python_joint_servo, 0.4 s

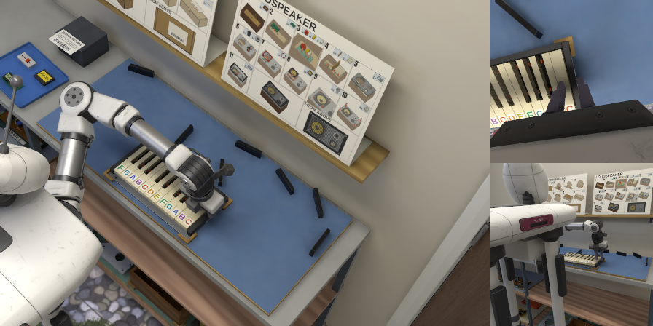R joints -42 108 72 130 76 92 -91, 586 -157 58, 21 0 -98, 1 -100 0, 24. Torso joints 447. Base. Camera -78 -715 1480, 48 33 -81, 65 -76 7
arm.servo_j([-0.737, 1.888, 1.250, 2.265, 1.335, 1.604, -1.586])
arm.gripper.move(0.024)
torso.move(0.447)
base.move(0.000, 0.000, 0.000)

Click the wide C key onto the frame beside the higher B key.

arm.servo_j([-0.724, 1.860, 1.274, 2.273, 1.369, 1.606, -1.597])
